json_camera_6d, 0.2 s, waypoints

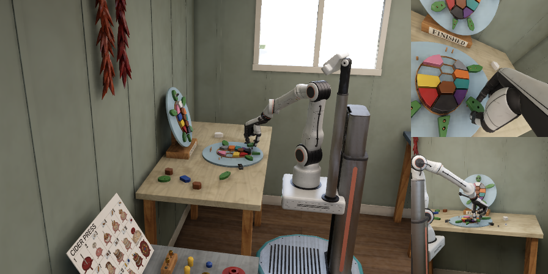R 294 36 2700, -1 94 33, -72 -24 65, 14, tips 21 42 176, 21 90 178, 10 63 89, -14 61 79, -31 59 72. Base. Camera 1032, 1 -94 -35
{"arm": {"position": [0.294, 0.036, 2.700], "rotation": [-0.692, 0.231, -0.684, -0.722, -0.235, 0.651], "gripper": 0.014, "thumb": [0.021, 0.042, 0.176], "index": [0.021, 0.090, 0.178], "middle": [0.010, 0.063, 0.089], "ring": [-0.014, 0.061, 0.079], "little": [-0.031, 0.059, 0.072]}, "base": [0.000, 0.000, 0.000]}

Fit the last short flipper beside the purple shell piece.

{"arm": {"position": [0.294, 0.036, 2.702], "rotation": [-0.693, 0.242, -0.679, -0.721, -0.238, 0.651], "gripper": 0.000, "thumb": [0.022, 0.058, 0.172], "index": [0.024, 0.076, 0.173], "middle": [0.010, 0.063, 0.089], "ring": [-0.015, 0.060, 0.080], "little": [-0.030, 0.058, 0.073]}, "base": [0.000, 0.001, 0.000]}
